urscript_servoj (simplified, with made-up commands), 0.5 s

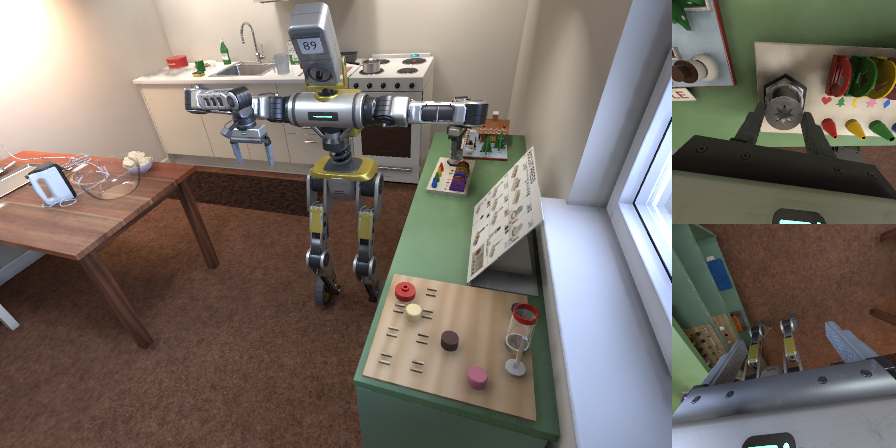R joints 116 44 -91 112 -66 98 -111, 373 -155 306, 0 0 -100, 0 -100 0, 110. L joints -43 88 -124 103 -86 -77 -120, -253 465 82, -1 0 -100, 96 -27 -1, 50. Torso joints 431. Base. Camera 1326 514 831, -74 -32 -59, -32 94 -10
right: servoj([2.0273, 0.7649, -1.5963, 1.9480, -1.1541, 1.7160, -1.9315])
right: rq_move(0)
left: servoj([-0.7548, 1.5440, -2.1574, 1.8052, -1.4972, -1.3439, -2.1023])
left: rq_move(139)
set_torso([0.431])
set_base([0.000, 0.000, 0.0000])

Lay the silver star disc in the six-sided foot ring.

left: servoj([-0.7247, 1.5309, -2.1249, 1.7709, -1.4850, -1.2805, -2.0853])
left: rq_move(144)
